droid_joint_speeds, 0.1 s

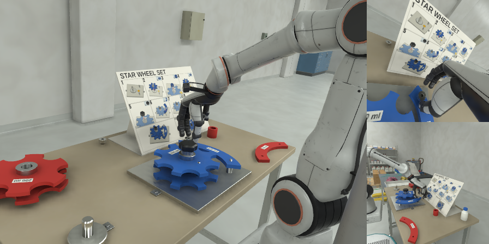R joints 17 -12 128 -13 31 0, 530 -127 75, 1 0 -100, 94 -35 1, 51, tips 20 28 177, 34 100 179, 9 100 177, -14 57 94, -30 55 84. Torso joints 384. Base. Camera -102 566 447, 66 -68 -33, -69 -72 10

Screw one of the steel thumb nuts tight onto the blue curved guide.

[-0.05, -0.01, 0.02, -0.07, 0.00, 0.10, 0.62, 0.008, 0.010, 0.001, 0.000, 0.000, 0.000, 0.000, 0.000, 0.000, 0.000, 0.000, 0.000, 0.000, 0.000, 0.000, 0.000, 0.000, 0.000, 0.00]
